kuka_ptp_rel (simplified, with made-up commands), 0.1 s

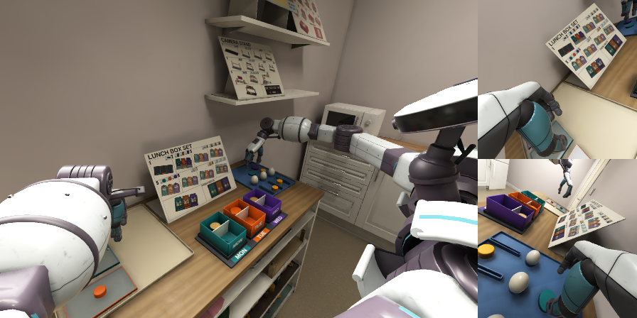R joints 116 45 -94 53 130 -76 -81, 873 -381 79, 0 2 -100, 14 99 2, 40, tips 21 17 153, 22 99 155, 8 55 93. L joints 136 72 -109 102 90 -50 7, 755 409 156, 0 0 -100, -92 39 0, 43, tips 22 -26 153, 34 -90 155, 9 -90 154. Torso joints 418. Base. Camera 178 552 628, 60 -69 -41, -73 -68 7

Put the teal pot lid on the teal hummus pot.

R: PTP_REL {A1 -0.62, A2 -0.49, A3 0.31, A4 -1.41, A5 -0.02, A6 -0.28, A7 -0.95}
R: GRIP(39.9)
L: GRIP(44.1)
